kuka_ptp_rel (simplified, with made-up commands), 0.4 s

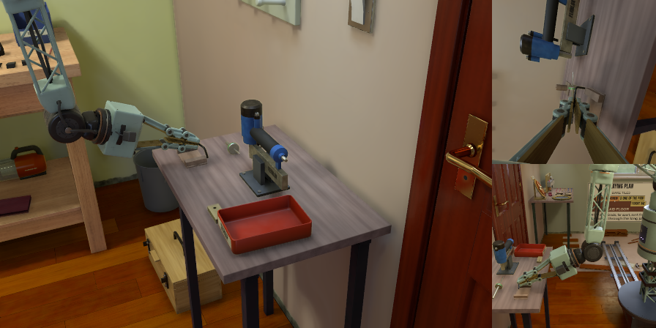R joints -44 66 106 41 -60 -96, 852 538 59, 91 10 -40, -40 -4 -91, 4. Torso joints 164. Base. Camera 538 -681 672, 32 81 -48, 92 -38 -3

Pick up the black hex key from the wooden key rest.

PTP_REL {A1 -4.12, A2 5.19, A3 -5.15, A4 10.83, A5 -11.35, A6 -1.36}
GRIP(0.0)
